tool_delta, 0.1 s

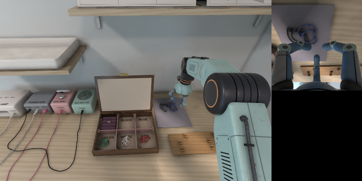R 266 557 565, 0 100 0, 89 0 -47, 33, tips 0 -24 132, 21 12 132, -21 12 133. Base. Head -8 39. Camera 1407, 0 64 77, 100 0 0

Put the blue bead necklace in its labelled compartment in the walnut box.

R500500507500500504505t500496500i503502500m497502500 B500500500 E500499
